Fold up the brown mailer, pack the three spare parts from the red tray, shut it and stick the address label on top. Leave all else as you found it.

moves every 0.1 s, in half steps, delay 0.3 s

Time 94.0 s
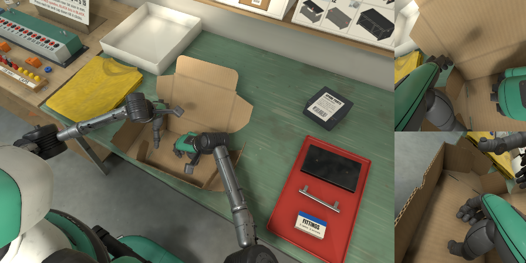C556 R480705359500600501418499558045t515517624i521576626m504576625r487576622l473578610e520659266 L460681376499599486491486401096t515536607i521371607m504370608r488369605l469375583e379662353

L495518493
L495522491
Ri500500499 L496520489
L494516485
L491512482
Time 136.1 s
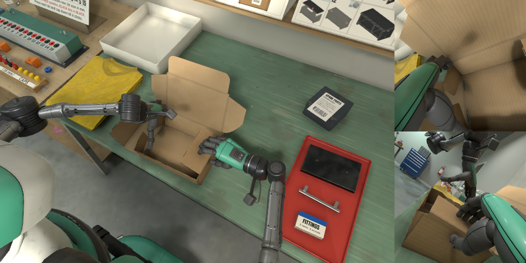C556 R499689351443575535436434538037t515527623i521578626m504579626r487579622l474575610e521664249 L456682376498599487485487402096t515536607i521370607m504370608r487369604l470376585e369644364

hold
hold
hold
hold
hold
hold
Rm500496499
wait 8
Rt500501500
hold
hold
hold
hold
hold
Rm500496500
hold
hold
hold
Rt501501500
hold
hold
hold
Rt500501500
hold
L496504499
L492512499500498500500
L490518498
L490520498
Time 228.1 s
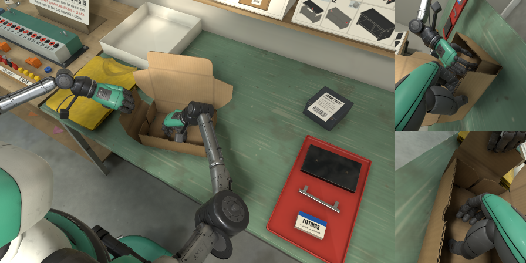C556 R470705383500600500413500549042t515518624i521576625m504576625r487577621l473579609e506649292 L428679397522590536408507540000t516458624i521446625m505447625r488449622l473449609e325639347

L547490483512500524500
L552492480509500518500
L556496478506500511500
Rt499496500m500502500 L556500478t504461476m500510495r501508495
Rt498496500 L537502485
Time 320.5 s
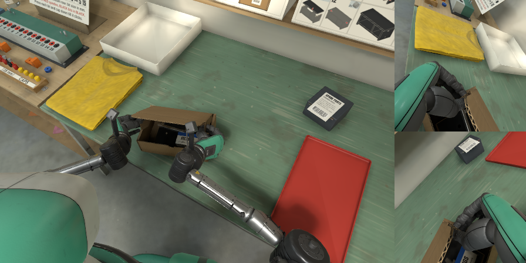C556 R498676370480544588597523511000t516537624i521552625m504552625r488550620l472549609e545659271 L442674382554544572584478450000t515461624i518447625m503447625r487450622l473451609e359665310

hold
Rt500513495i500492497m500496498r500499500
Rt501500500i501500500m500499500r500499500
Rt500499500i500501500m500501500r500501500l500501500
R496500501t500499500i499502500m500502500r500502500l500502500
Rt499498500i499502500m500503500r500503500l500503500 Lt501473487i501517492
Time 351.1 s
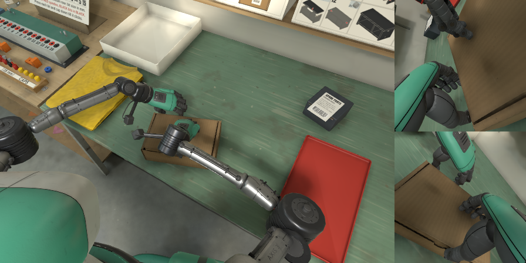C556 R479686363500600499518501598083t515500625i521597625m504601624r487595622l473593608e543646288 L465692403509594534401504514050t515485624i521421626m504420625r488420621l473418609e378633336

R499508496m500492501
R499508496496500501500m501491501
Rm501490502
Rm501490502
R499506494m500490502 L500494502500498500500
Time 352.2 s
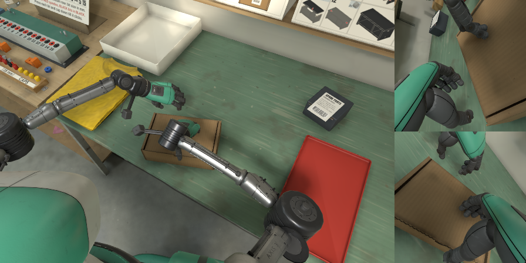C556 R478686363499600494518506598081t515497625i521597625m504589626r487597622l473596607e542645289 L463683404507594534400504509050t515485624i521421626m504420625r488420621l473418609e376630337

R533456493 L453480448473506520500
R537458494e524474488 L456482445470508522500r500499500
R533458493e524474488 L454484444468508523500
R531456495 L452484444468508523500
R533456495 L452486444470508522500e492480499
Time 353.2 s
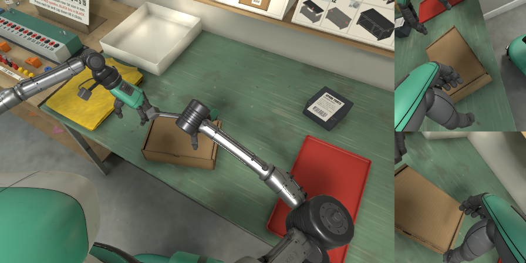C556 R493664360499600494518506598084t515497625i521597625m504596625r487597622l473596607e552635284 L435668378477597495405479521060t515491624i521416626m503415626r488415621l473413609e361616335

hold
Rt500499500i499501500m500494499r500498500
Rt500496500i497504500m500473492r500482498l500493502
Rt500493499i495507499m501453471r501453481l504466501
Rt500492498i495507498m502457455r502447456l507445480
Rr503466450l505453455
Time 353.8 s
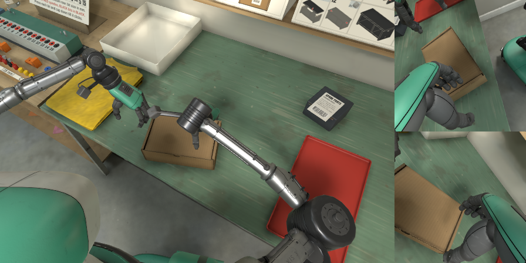C556 R493664360499600494518506598083t515497625i521597625m504592624r487596622l473596607e552635284 L435668378477597494405478522060t515491624i521416626m503415626r488415621l473413609e362616335

Rr501489465l502479457
Rm500498493r501499486l500498473
Rm500500495r500500495l499503492
Rr500500498l500501496
Rl501500498
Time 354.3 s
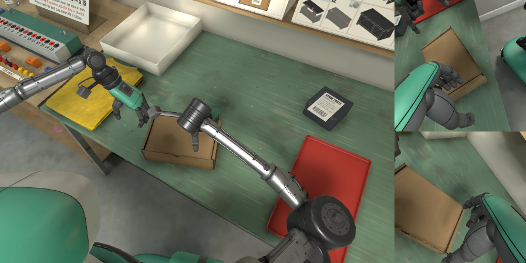C556 R493664360499600494518506598071t515488623i515605623m506544579r490540571l479537570e552635284 L435668378477597494405478522060t515491624i521416626m503415626r488415621l473413609e362616335

Rl501500498
hold
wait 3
R527496522513506496500t501506502i500494502
R553492547526512490500t501513502i500486502
R564490554532514489500t500517502i500482502
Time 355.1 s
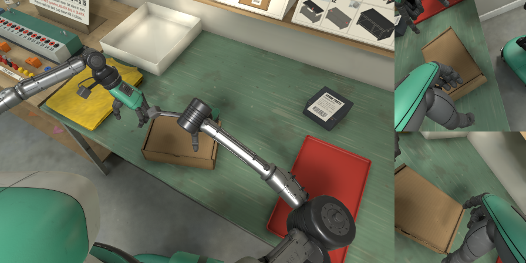C556 R493664360499600494518506598071t515488623i515605623m506544574r490540566l479539560e552635284 L435668378477597494405478522060t515491624i521416626m503415626r488415621l473413609e362616335

R562492556534514489500t500513500
R562492556534514489500t500510500i500489500
R562492556532516489500t500510500i500489500e508500489
R562492556532516489500t500512500i500489500e503500492
R562492556534514487500t500510500i500489500e501506494
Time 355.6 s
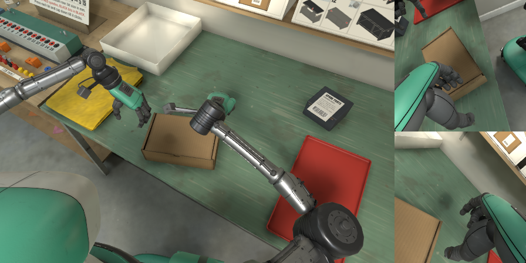C556 R509662375509597520529478593043t515506625i515586626m506544574r490540566l479539560e555636280 L435668378477597494405478522060t515491624i521416626m503415626r488415621l473413609e362616335

R562492554534514487500t500509500i500488500
R562494556532516489500t500509500i500494500
R562492558534516489500t500502500
R557494553532514489500t500511498i501487497m500500499r500500499l500500499
R536498532519508493500t500502500i500497500m501500500r500501500l501500500
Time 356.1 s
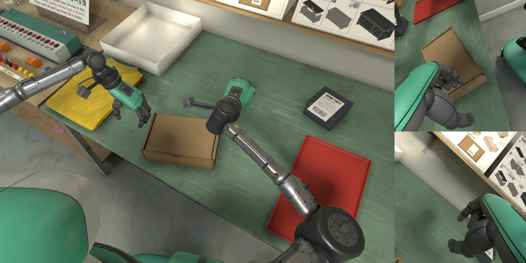C556 R525660389523587543536451579021t515520625i515569626m506543574r490540566l479539560e555637279 L435668378477597494405478522060t515491624i521416626m503415626r488415621l473413609e362616335

R512498512509502497500t500507499i500494499m501500500r500501500
Rt500499501i499505501m500500501r500500501
hold
B500500499
B504502491
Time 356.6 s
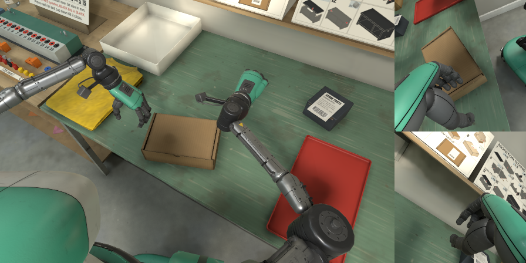C556 R535659399532577556538436567009t515529624i516563625m507543574r490541566l479539560e552640280 L435668378477597494405478522060t515491624i521416626m503415626r488415621l473413609e362616335

B511504475
R500502502 B518506458
B524507446
B528509439
B528509436
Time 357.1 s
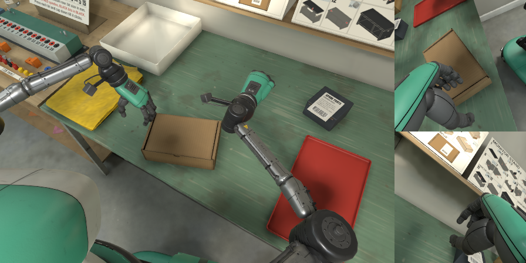C556 R542658396535576554542435564013t515527625i515566625m506543575r490540566l479539560e553640279 L442668380477597496406479527060t515491624i521416626m503415626r488415621l473413609e365616340

B526508439
B522507449
B516506463
B509503479
hold
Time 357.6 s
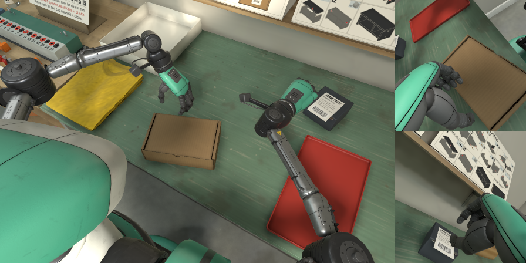C556 R576659384547577544556436553013t515527625i515566625m506543575r490540566l479539560e558640265 L474669393476597501415478549060t515491624i521416626m503415626r488415621l473413609e391616372

hold
hold
hold
hold
R502540500505500495500
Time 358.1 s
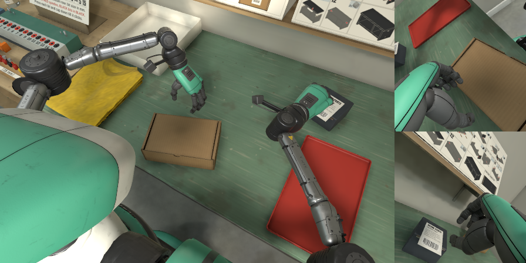C556 R580658381548577543558436550013t515527625i515566625m506543575r490540566l479539560e558640263 L479668393476597502417478552060t515491624i521416626m503415626r488415621l473413609e396616376

R505580497510502489500
R505598495512502488500
R506594499512500488500e479538503
R513580508507500491500e482528513
R520562517e480520523
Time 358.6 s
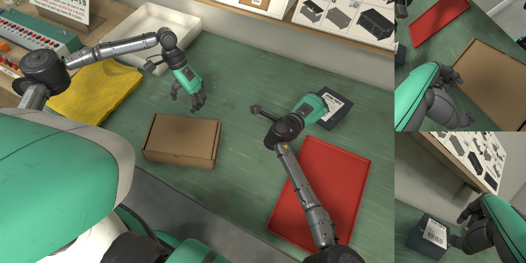C556 R581669381552572545555431547013t515527625i515566625m506544575r490540566l479539560e557644263 L479668393476597502417478552060t515491624i521416626m503415626r488415621l473413609e396616376

R525548522e482514528
R529536525
R532522527
R534508530
R529500525
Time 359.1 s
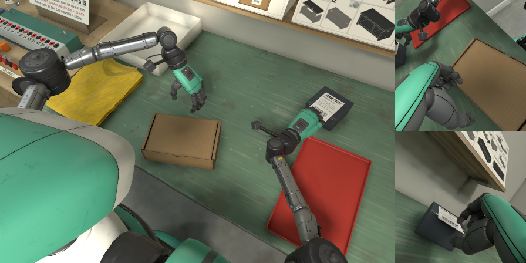C556 R587689385556567548551426544013t515527625i515566625m506544575r490540566l479539560e550652269 L479668393476597502417478552060t515491624i521416626m503415626r488415621l473413609e396616376

R522498518
R518498513
R514498514
R509498509
R504498503
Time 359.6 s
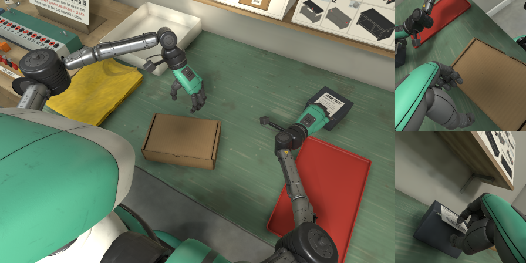C556 R594690391556567548551426544013t515527625i515566625m506544575r490540566l479539560e548652275 L479668393476597502417478552060t515491624i521416626m503415626r488415621l473413609e396616376

hold
Rt500505500i500497500
Rt500507500i500495500
Rt500507500i500495500
Rt500506499i501494500
Rt500506499i501495500
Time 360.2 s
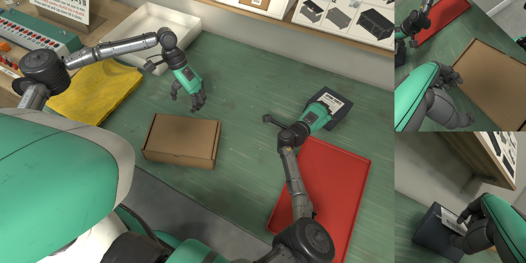C556 R596690393556567548551426544010t515529625i515565626m506543575r490540566l479539560e547651277 L479668393476597502417478552060t515491624i521416626m503415626r488415621l473413609e396616376

Rt500505500i501494500
Ri500497500
Rt500506498i501491497m500500499r500500499
Rt502522490i504476489m500500497r500500497l500500498
Rt505535480i508463478l500500497
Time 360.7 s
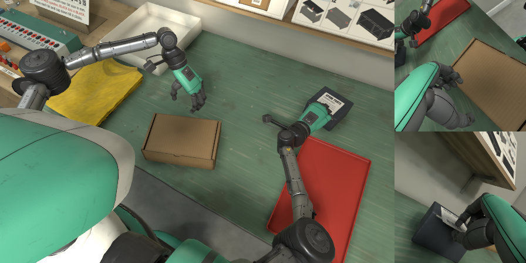C556 R596690393556567548551426544000t515537625i516558626m506543575r490540566l479539560e547651277 L479668393476597502417478552060t515491624i521416626m503415626r488415621l473413609e396616376

Rt505534479i509460473m500500497r500500497
Ri509459472m500500497r500500497l501500497
R496508499498500500500m500500497r500500497
Rt505531481i509460473m500500497r500500497l501500498
Rm500500497r500500497l500500498
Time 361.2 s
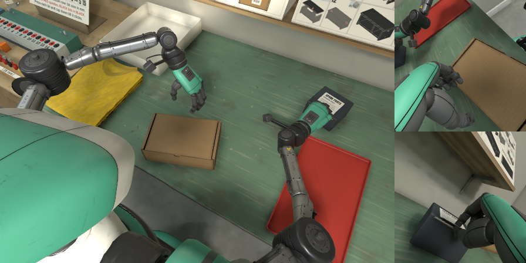C556 R596689393556567549551426543000t516545622i516555625m506544571r490540563l479539557e547651277 L479668393476597502417478552060t515491624i521416626m503415626r488415621l473413609e396616376

R496506497m500500497l500500498
R496498497
R496488497m500500497r500501498l500501498
R491474495
R485462490
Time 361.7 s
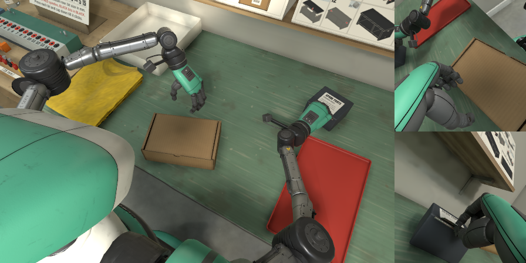C556 R596689393557566549550425543000t516545622i516555625m506544567r490540559l479539553e547651277 L479668393476597502417478552060t515491624i521416626m503415626r488415621l473413609e396616376

R481450481t504528483i509460472m500501498r499501499l500501499e525482471
R475446476e527480468
R470444473e526482464
R460444470t505527484r500502499l500501499
R444454471502496498500
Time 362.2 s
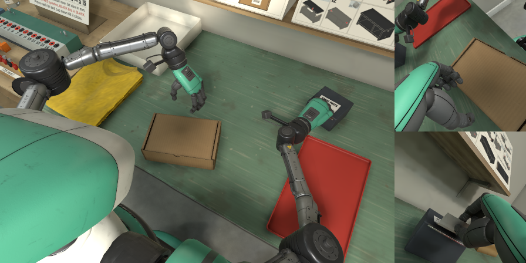C556 R594681391556567548551426544000t515548621i516555625m506544564r490541557l479541552e550649273 L479668393476597502417478552060t515491624i521416626m503415626r488415621l473413609e396616376

R427470477505494497500
R414482483507492495500
R405490485509490493500e498512490
R403494487509490493500e495512493
R403496487509488493500e490516498
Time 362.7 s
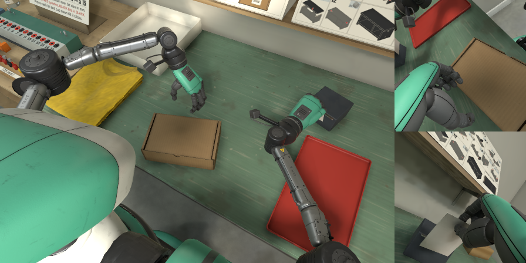C556 R578668383556565551548424544000t515547621i516555625m507545563r490543556l478542551e555648263 L479668393476597502417478552060t515491624i521416626m503415626r488415621l473413609e396616376

R401494487509488493500e488518500
R399494484509490493500t505526485i510459471e487520506
R401494485507490493500
R403494487507488493500
R403494487509488493500
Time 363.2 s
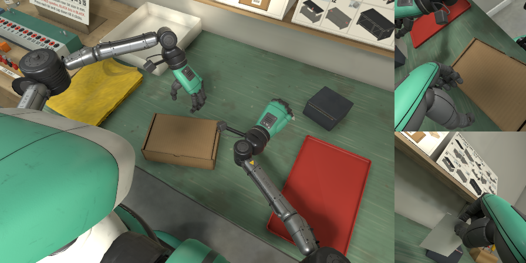C556 R551666380554557562539418542000t515547621i516555625m507545563r490543556l478542551e552652263 L479668393476597502417478552060t515491624i521416626m503415626r488415621l473413609e396616376

R403494487509490491500
R405494485509490493500e476520523
R403494485509490493500e476518525
R403494487509488493500e472520526
R411496488507490493500
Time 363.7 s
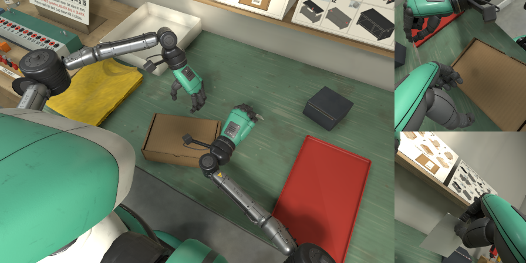C556 R527665377551549571529413539000t515547621i516555625m507545563r490543556l478542551e548657265 L479668393476597502417478552060t515491624i521416626m503415626r488415621l473413609e396616376

R445496491505494497500
hold
hold
hold
R500500500
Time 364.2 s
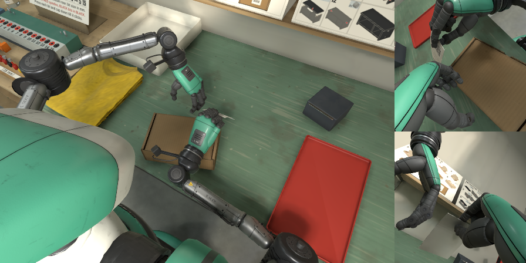C556 R504663374547541578522409535000t515547621i516555625m507545563r490543556l478542551e541663271 L479668393476597502417478552060t515491624i521416626m503415626r488415621l473413609e396616376

Rt505525485i510459470
B497496509
B493490525
B488483541
B485478553
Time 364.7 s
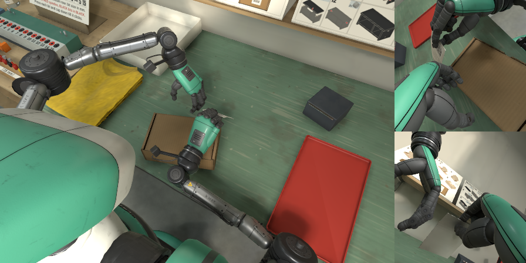C556 R504663374547541578522409535000t515547621i516555625m507545563r490543556l478542551e541662271 L479668393476597502417478552060t515491624i521416626m503415626r488415621l473413609e396616376

B483474561
B483473565
B483474562
B485478554
Rt505525486i510459470 B488483542
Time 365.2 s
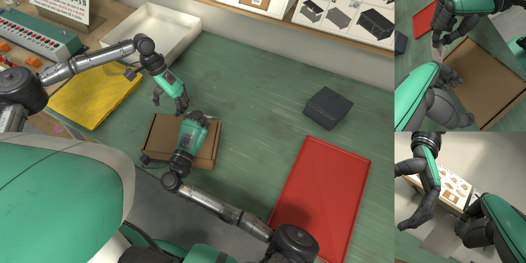C556 R489663372532541585515409538000t515547621i516554625m507545563r490543556l478542551e545662279 L461668386476597497409478535060t515491624i521416626m503415626r488415621l473413609e381616351

B493490526
hold
hold
hold
hold
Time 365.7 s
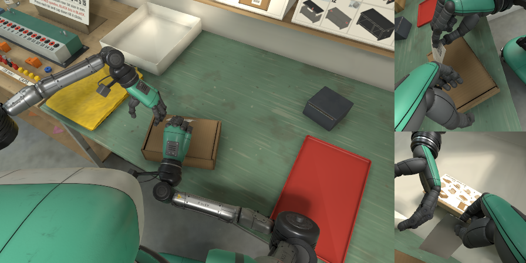C556 R477663368518541589509409540000t515547621i516554625m507545563r490543556l478542551e546662285 L447668378477597494405478521060t515491624i521416626m503415626r488415621l473413609e374616335

hold
hold
hold
hold
R488528498 L512502504
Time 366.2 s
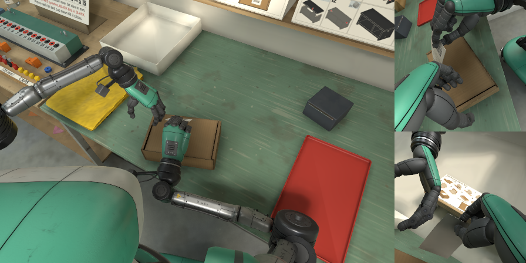C556 R477663368518541589509409540000t515547621i516554625m507545563r490543556l478542551e546662285 L447668378477597494405478521060t515491624i521416626m503415626r488415621l473413609e374616335

R479556495500498498500t505524487i510458469 L523504506500502500500
R484558496 L527508508
R494544497t503519491i507466479 L527508508
R499538496t501507497i502487495e494506497 L525506508
R499534494t500500499i500501500 L525506508500502500500
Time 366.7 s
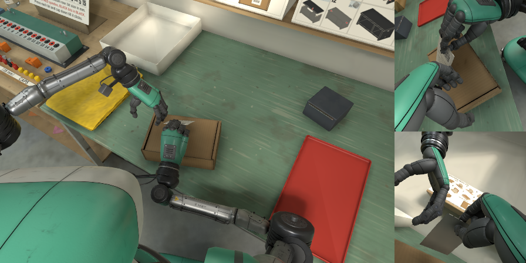C556 R474669368518541589508409540000t515547621i516554625m507545563r490543556l478542551e544665284 L449669379477597494405478522060t515491624i521416626m503415626r488415621l473413609e377616336

R499528494t500499500i500502500 L525506508
R499528494t500498500i500502500 L527506508
R499524494t500498500i499502499 L527506508502502500500
R499522494t500493501i499504500m500500502r500499501l500499501 L525506508
R499512496t500489502i499505500r500499502 L516504504
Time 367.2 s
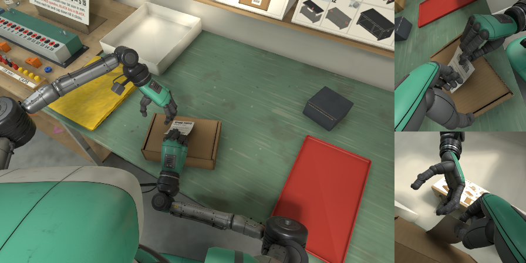C556 R474680367518541590508409540000t515545621i516557625m507545563r490543556l478542551e541668282 L457671382476597493405478523060t515491624i521416626m503415626r488415621l473413609e386618338

R498504498t500487503m500499507r500498506l501498505
Rt500488503m500499504r500499504l501499504
Rt501491502m500499507l501499506
Rt501494501m500500505r500498503
Rm500500505r500498503l500499504
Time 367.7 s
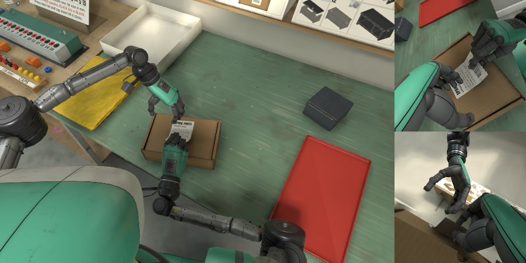C556 R473684366518541590508409540003t515535623i515561625m507545566r490541558l478541552e540669281 L462672383476597494405478524060t515491624i521416626m503415626r488415621l473413609e390618339

Rt502499500r500499503l500500502 L509506497
Rt502501500r500500502l500500501 L524518490
Rt502502500 L533528485
Rt502503500r500501501 L530530486
Rt502503500r500501501 L520526491e516506502
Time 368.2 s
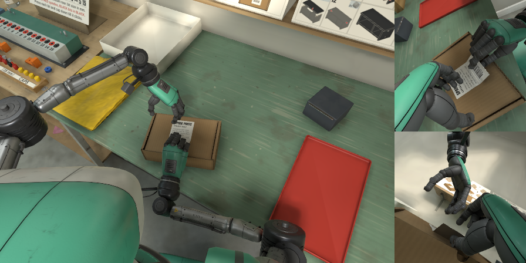C556 R473684366518541590507409540012t514526625i515562625m507544574r490539564l478539559e540669281 L462673383476597494405478524060t515491624i521416626m503415626r488415621l473413609e391618339

Rt502503500 L509522495e504504499
Rt501503500 L502522498e502508498
Rt501503500 L498522500e502510500
Rt501503500 L498522500
Rt501503500 L500522500
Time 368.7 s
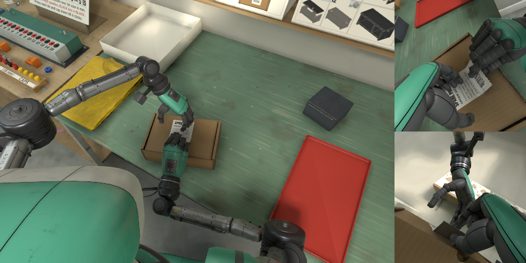C556 R473684366518541590507409540009t515529625i515562625m507544574r490540566l478539559e540669281 L469681380476597494405478524060t515491624i521416626m503415626r488415621l473413609e395622339

L498520500m500499500
Rt501503499 Lm500497501
R499500496
R500500490t500500499 Lm500495502r500498501
R498500486t499499500 Li501499499r499497501
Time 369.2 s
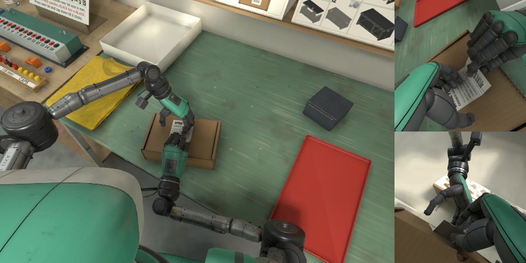C556 R473684366518541590507409540008t515530625i515562625m507544574r490540566l478539559e540669281 L469684380478597495405480523058t515491624i521416626m504419624r488417621l473413609e395623339

R498500484 Lm500494502
R498500484t499499500
R496500485 Lm500493502r499496501
R496500485e502498500
R497500483 Li499500501m500492503
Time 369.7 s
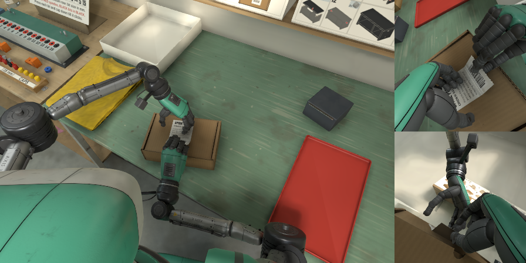C556 R473684362518541590507409540006t515532624i515562625m507544574r490540566l478539559e541670280 L469684380478598495405480523058t515491624i521416625m504418624r488417621l473413609e395623339

R497496477
R494492463 Lm500491502r499496500
R492486450 Lm500491502
R490484446 Lm500490503
R492486458 Lr499496500
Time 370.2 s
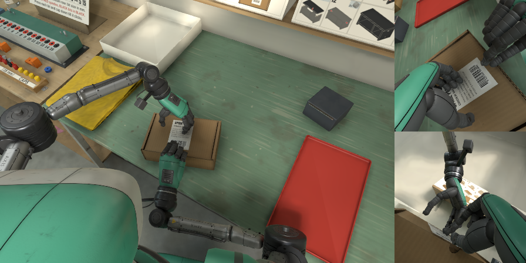C556 R471683355518541590507409540007t515531624i515562625m507544574r490540566l478539559e542670278 L469684381478598495405480523059t515491624i521415626m504418625r488416622l473413609e394623339

R497494481 Lm499490503
Lm499489503
Lm499489502
Lm499488502
Lr500499500
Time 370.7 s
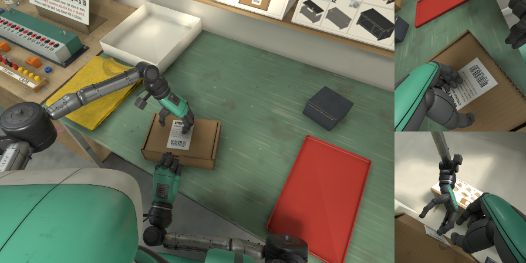C556 R469680345518541590507409540007t515531624i515562625m507544574r490540566l478539559e542672275 L469684381478598495405480523059t515491624i521415626m504418625r487414621l473413609e394623339

Lm499487502
R501500506
Lr500500501
Lm499486502
hold
Lr501501500
L498516500m499485502
L498504502r501502500
L499490506m499485502
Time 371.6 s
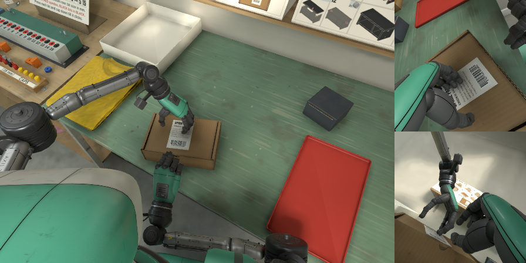C556 R469680345518541590507409540007t515531624i515562625m507544574r490540566l478539559e542672275 L469684381478598495405480523059t515491624i521415626m504417625r487414622l473413609e394623339

L505490521r500501500
L509496534
R502500500 L506512525m499500500
L501522506m500503500
L495508493m499504500
L489492480m499505500
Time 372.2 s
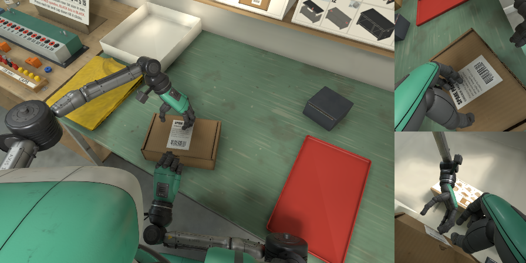C556 R470680346518541590507409540007t515531624i515562625m507544574r490540566l478539559e542672275 L470682385477597494405479524066t515491624i521415626m504404627r488415622l473413609e401623339

L486490449m500507500e442484497
L485494425m500506500e428486493
L488512444m501505500e455500493
L495526477m501503499
L499508494
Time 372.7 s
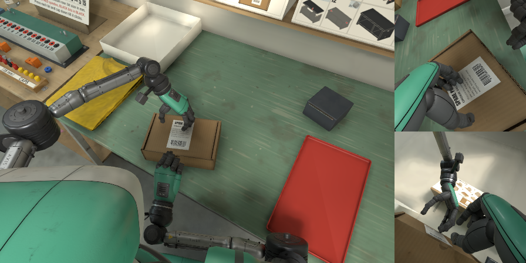C556 R470680346518541590507409540007t515531624i515562625m507544574r490540566l478539559e542672275 L468682378476597495405478524062t515491624i521415626m503412626r488415622l473413609e390621339

L497486493
L494484475
L491494454
L491514464
L498524488
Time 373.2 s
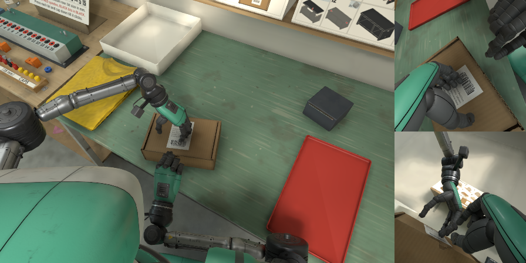C556 R470680346518541590507409540007t515531624i515562625m507544574r490540566l478539559e542672275 L467682372476597495405478523060t515491624i521415626m504416625r488415622l473413609e386621338

L500520500
hold
L498510502
Li501500499m499497501r499499500
R502500500t500496500i500504500 L498506502m499496502r499498500
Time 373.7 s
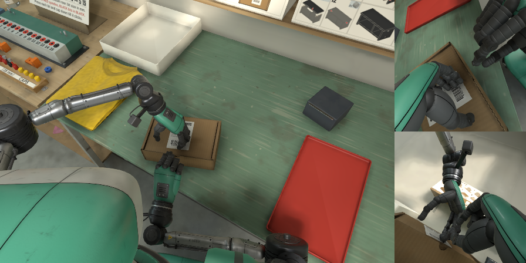C556 R470680346518541590507409540007t515531624i515562625m507544574r490540566l478539559e542671275 L466684366477597495405479524059t515491624i521416626m505418624r488416621l473413609e383623337

R513492496t500491500i500509500e514492502 L498488502e502488502
R524484492t500486500i500514500e525486498 L497470504m499496502e500480502
R528482490t500483500i499517500e530484492 L495454503e494478501
R528480488t500486500i499514500 L483452503m500501499r500501500e486478498
R528480486i500508500 L458456510i499500501e467480491
R528480488 L433460516e450484484
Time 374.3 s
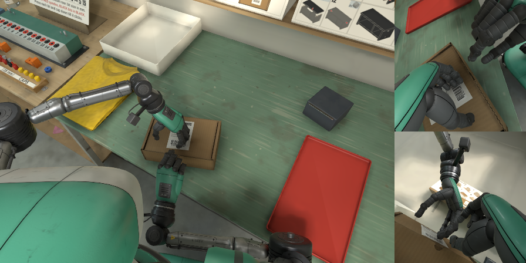C556 R473678345518541589507409540023t515521624i515573625m507544574r490540566l478539559e547669274 L465680366476597495405478524060t515491624i522416625m504414626r487414621l473413609e382620337

R528480490 L420460520e446486482
R528482490 L418462520e448486480
R528482488 L420460518e453486479
R530480488 L422462518e459488479
R530480488 L422462518e461488478
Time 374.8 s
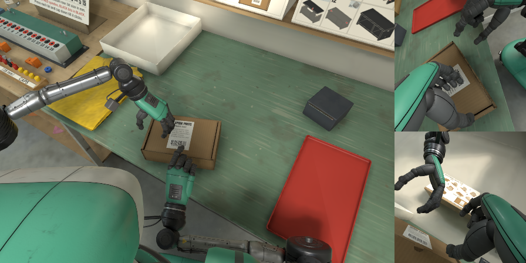C556 R481672341518541590507409540040t515509624i515584625m507544574r490540566l478539559e555665271 L450669370477597495405478523060t515491624i521416626m504415625r487415621l473413609e370615333

R526482490 L427464517e465488478
R515488492 L454478511
L485494504
hold
L502500500
